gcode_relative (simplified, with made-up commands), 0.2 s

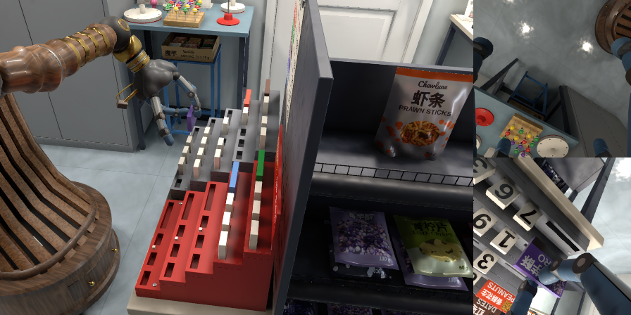R 658 93 98, 59 11 -80, -19 98 0, 195, tips 0 -142 158, -11 0 160, 0 140 160, -31 0 185. L 426 615 403, 0 0 -100, 0 -100 0, 195, tips 0 110 179, 110 0 179, 0 -110 179, -110 0 179. Camera 1040 -727 665, -21 75 -62, 96 29 4

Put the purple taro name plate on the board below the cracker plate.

T1 G91 G1 X14.4 Y-31.5 Z19.1
T2 G91 G1 X-0.2 Y0.3 Z-0.1
